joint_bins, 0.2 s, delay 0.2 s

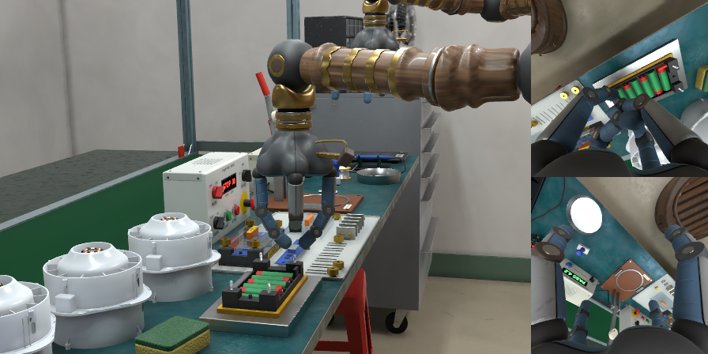R joints 64 89 -84 112 91 -96 -42, 622 -348 275, 0 0 -100, 0 100 0, 195, tips 0 -110 179, 109 0 179, 0 109 179, -109 0 179. L joints 78 72 -91 104 71 -94 -47, 601 516 105, 0 3 -100, -31 95 3, 0, tips 0 -15 153, 15 0 179, 0 25 112, -15 0 179. Torso joints 290. Base. Camera 272 1627 426, 32 -93 -18, -95 -32 -3

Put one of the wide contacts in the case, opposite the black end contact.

128 128 128 128 128 128 128 255 128 128 128 128 128 128 128 128 128 128 128 128 115 122 128 138 122 120 173 0 128 128 128 128 128 128 128 128 128 128 128 128 128 128 128 128
